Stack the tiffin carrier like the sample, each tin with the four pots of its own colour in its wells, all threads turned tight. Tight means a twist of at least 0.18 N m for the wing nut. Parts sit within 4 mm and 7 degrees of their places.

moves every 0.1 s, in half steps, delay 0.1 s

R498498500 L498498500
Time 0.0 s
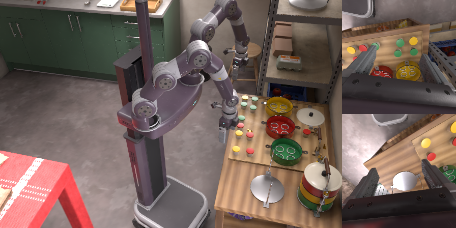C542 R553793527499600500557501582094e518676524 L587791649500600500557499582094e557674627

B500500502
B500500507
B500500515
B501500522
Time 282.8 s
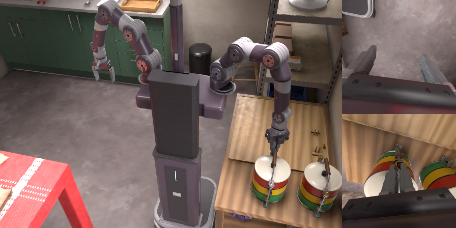C542 R609809516500600500600500504010e595685531 L387790651500600500404500527094e417674631

R502498502500620500500
R502500502500620498500
R502500500500620498500
R502500500500620498500
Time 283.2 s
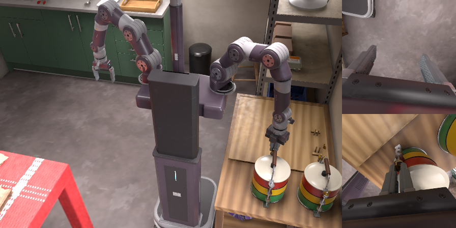C542 R609809516500600500566500425010e595685531 L387790651500600500404500527094e417674631

R502500500500610498500
R500498500500570500500
hold
hold
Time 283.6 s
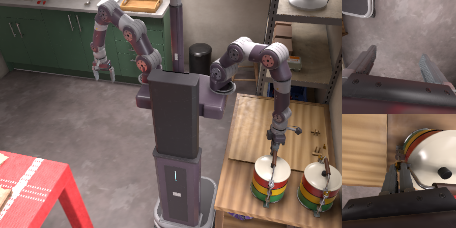C542 R609809516500600500496500400010e595686532 L387790651500600500404500527094e417674631

hold
R502498500500478500504
R502496500500460500500
R500488502500470500500
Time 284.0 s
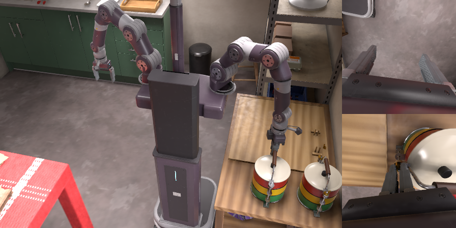C542 R609809516500600500502500400015e595685532 L387790651500600500404500527094e417674631

R502480504
R521478512
R543480519
R566480529
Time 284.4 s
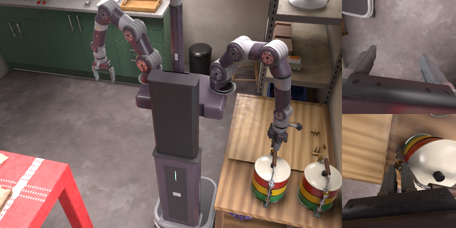C542 R612805517500600500515500401014e596682535 L387790651500600500404500527094e417674631

R582478534
R586484536
R578496534
R550518524
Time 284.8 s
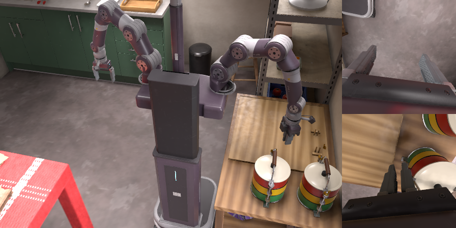C542 R629802524499600499515500401014e604683542 L387790651500600500404500527094e417674631

R523532510
R506524502500500498500
hold
hold
